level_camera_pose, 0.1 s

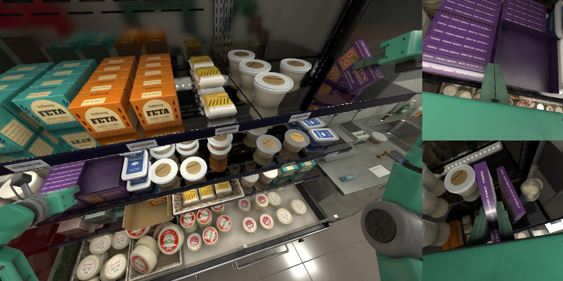R 434 161 442, -9 62 78, 99 0 11, 18. L -455 463 203, -18 69 70, 97 0 25, 0. Base. Camera 1140, 0 74 67, 100 0 0
R609540360491562578599500511018 L386616301482569570597500525000 B500500500

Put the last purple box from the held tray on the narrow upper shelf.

R607544365484569571598500522015
